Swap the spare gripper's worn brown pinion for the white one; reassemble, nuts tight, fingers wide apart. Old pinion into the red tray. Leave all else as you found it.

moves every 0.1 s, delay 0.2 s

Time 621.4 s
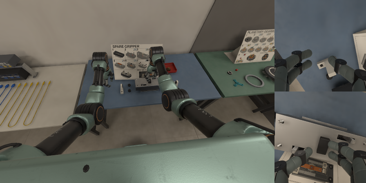C557 R529655383498600500413498451031t500476645i512523647m488523647e544602305 L449654372499600502532498595031t500524645i512476646m488476646e450608289

R513498498501456499500
R512498498501462499500
R508499499500476500500
R504499499500490500500
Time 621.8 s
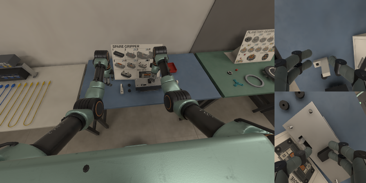C557 R535654383500600500462500407031t500475646i512524647m488524647e547604304 L450654373500600500525500597031t500524645i512476646m488476646e450603294

R501499499
hold
hold
hold
hold
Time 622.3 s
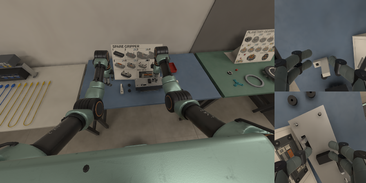C557 R537654383500600500476500403031t500475646i512524647m488524647e549604304 L450654374500600500525500597031t500524645i512476646m488476646e450603294

R499499498
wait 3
B501498500
B503488500
B506473500
